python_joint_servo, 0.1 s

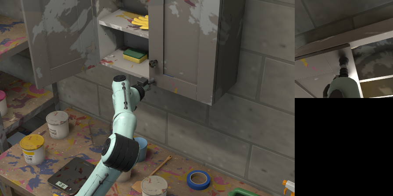R joints -113 -32 -77 103 54 -41 -80, 870 -26 1453, 100 0 0, 0 100 5, 0. Camera -450 -933 2448, 68 48 -56, 57 -82 -2
arm.servo_j([-1.966, -0.553, -1.347, 1.799, 0.935, -0.711, -1.399])
arm.gripper.move(0.000)

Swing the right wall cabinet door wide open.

arm.servo_j([-1.999, -0.558, -1.378, 1.776, 0.930, -0.706, -1.405])
